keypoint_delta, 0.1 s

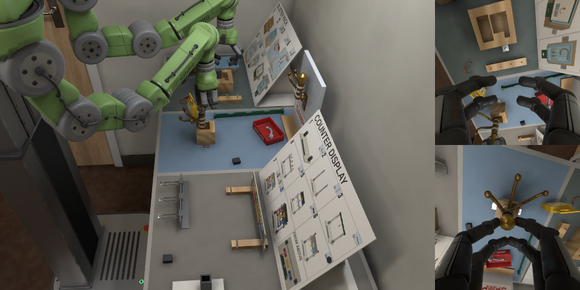R -37 739 972, 1 100 0, -31 0 95, 21, tips 18 -18 146, 18 19 146, -18 6 142, -18 -6 142. L 28 706 1196, 0 100 0, 99 0 -16, 32, tips 18 24 130, 18 -24 130, -18 -24 131, -18 24 130. Base. Camera 887, 0 69 73, 100 0 0

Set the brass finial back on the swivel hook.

R501501491481500513517500486t500518493i500476489m500491495r500509495 L500500500495501501504501500t500500500i500500500m500500500r500500500 B500500500
